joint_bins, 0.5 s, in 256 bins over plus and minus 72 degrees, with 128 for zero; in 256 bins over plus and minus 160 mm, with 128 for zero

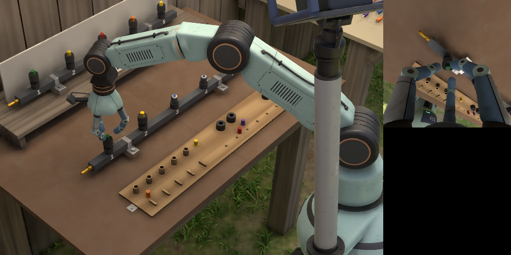R joints -26 45 58 -4 68 105, 563 281 925, 0 1 -100, 21 -98 -1, 31, tips 0 -23 146, 22 3 145, -15 21 145. Torso joints 236. Base. Camera -495 1148 2109, 49 -57 -65, -75 -66 2

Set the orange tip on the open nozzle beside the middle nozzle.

121 111 165 126 108 137 60 128 127 128 127 131 129 125 125 128 128 128 128 128
